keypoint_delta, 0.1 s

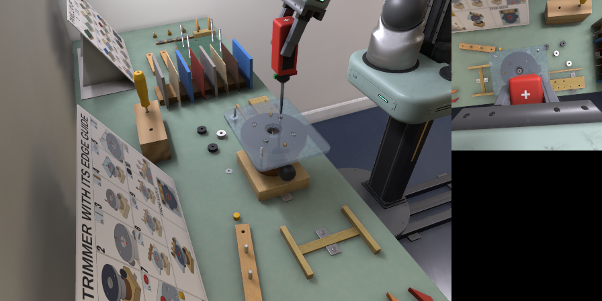R 98 318 679, -36 93 -11, -29 0 96, 42. Base. Camera 641, -3 66 75, 100 5 0

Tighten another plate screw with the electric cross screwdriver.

R501507501496501508502501490 B500500500
